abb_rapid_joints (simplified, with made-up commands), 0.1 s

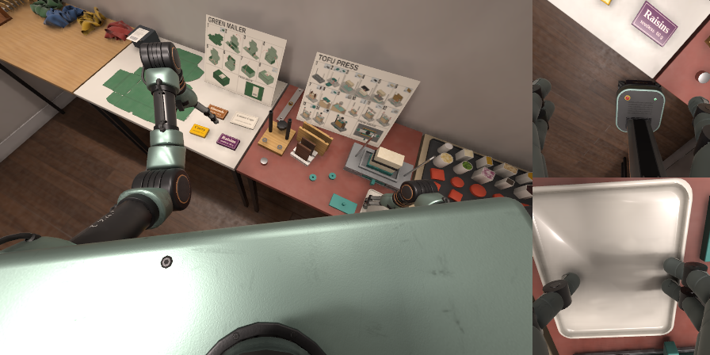R joints -27 44 88 44 -62 -55, 260 -488 22, 0 0 -100, 58 81 0, 80, tips 0 -49 145, 12 48 147, -12 48 147. L joints 37 -6 76 -5 -113 92, 589 193 266, 0 0 -100, 0 -100 0, 126, tips 0 75 145, 12 -74 147, -12 -74 147. Torso joints 945. Base. Camera 111 -9 832, 39 -4 -92, -11 -99 0
T_ROB_R: MoveAbsJ [-27.1,43.9,88.4,44.5,-61.8,-55.5], v10, fine, tool0;
T_ROB_R: g_MoveTo 79.7;
T_ROB_R: Set_thumb [0.0,-49.2,145.5];
T_ROB_R: Set_index [11.5,47.7,146.6];
T_ROB_R: Set_middle [-11.5,47.6,146.7];
T_ROB_L: MoveAbsJ [36.8,-5.9,75.8,-5.1,-112.7,91.6], v10, fine, tool0;
T_ROB_L: g_MoveTo 126.1;
T_ROB_L: Set_thumb [0.0,75.1,145.4];
T_ROB_L: Set_index [11.5,-74.1,146.5];
T_ROB_L: Set_middle [-11.5,-74.1,146.5];
Set_torso [945.0];
Set_base [0.0,0.0,0.0];

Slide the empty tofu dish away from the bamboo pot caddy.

T_ROB_R: MoveAbsJ [-28.4,45.6,90.1,45.4,-61.8,-54.1], v80, fine, tool0;
T_ROB_R: g_MoveTo 62.8;
T_ROB_R: Set_thumb [0.0,-37.2,145.5];
T_ROB_R: Set_index [11.5,35.7,146.6];
T_ROB_R: Set_middle [-11.5,35.6,146.7];
Set_base [0.0,-0.1,0.0];
